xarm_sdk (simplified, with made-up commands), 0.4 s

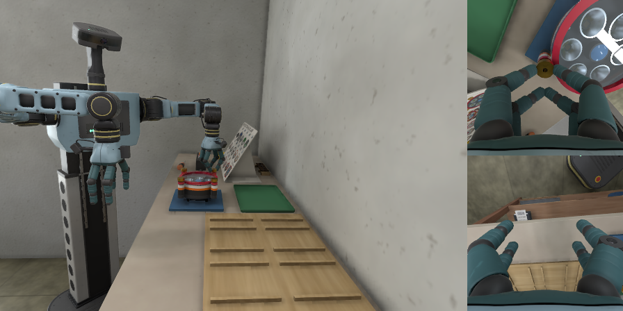R 500 -163 162, 2 0 -100, -66 75 -1, 87, tips 19 -52 131, 19 52 131, -19 52 131, -19 -52 131. L 402 303 123, 0 0 -100, -16 -99 0, 18, tips 19 17 131, 19 -17 131, -19 -6 127, -19 5 127. Base. Camera 1146 -446 422, -62 75 -23, 76 65 5
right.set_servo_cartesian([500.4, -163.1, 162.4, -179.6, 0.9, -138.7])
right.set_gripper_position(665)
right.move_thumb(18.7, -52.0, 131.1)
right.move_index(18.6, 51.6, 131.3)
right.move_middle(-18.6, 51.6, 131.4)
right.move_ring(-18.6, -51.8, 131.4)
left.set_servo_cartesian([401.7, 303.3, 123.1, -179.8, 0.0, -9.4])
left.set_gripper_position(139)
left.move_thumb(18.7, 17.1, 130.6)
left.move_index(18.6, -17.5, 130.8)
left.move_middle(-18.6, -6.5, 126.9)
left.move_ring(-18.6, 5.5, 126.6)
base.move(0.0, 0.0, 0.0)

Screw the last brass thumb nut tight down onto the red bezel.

right.set_servo_cartesian([501.0, -162.9, 162.3, -179.7, 0.9, -138.7])
right.set_gripper_position(668)
right.move_thumb(18.7, -52.0, 131.4)
right.move_index(18.6, 51.8, 131.3)
right.move_middle(-18.6, 51.9, 131.4)
right.move_ring(-18.6, -51.9, 131.6)
left.set_servo_cartesian([415.4, 318.2, 122.1, -179.9, 0.2, -73.4])
left.set_gripper_position(29)
left.move_thumb(18.1, 5.0, 126.5)
left.move_index(20.6, 2.0, 122.7)
left.move_middle(-18.6, 0.6, 123.7)
left.move_ring(-18.6, -1.3, 123.5)
base.move(0.1, 0.0, 0.0)
